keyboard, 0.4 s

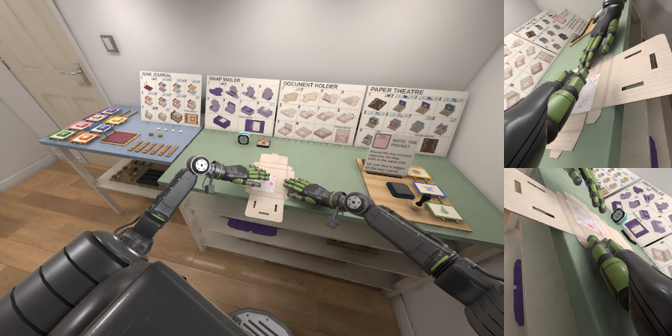R 201 565 408, -21 95 25, -64 -32 70, 31, tips 56 104 74, 27 144 96, 5 155 100, -17 145 97, -40 123 85. L -24 526 452, 28 96 8, -92 29 -25, 29, tips 55 -104 75, 27 -143 97, 4 -154 102, -17 -145 98, -40 -123 85. Base. Head 31 42. Camera 1319, 0 67 74, 100 0 0

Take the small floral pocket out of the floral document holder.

R> d2 x15 index 1 -1 1 middle 0 -1 1 ring 1 -1 1 L> d2 s1 x1
